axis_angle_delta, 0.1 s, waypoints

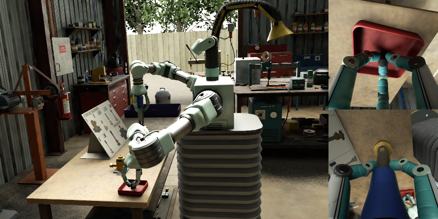R 442 -211 264, -1 0 -100, -69 73 0, 24, tips 0 -19 144, 18 10 144, -17 10 144. L 383 256 31, 16 2 -99, -60 80 -8, 12, tips 0 14 146, 13 -6 146, -12 -7 146. Base. Camera 22 1475 653, 16 -96 -22, -99 -15 -5

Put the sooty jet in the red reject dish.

right position: -0.1 0.0 0.2; rotation: -0.91 -0.42 0.04 0.1; gripper: 1.0; thumb: 0.0 3.0 -1.9; index: -3.5 -2.1 -3.1; middle: 3.6 -2.1 -3.1
left position: 0.1 0.0 -0.4; rotation: -0.31 -0.95 -0.06 0.2; gripper: 0.0; thumb: 0.1 -1.0 -0.4; index: -1.5 0.8 -0.9; middle: 1.1 0.7 -0.6
base: 0.0 0.0 0.0
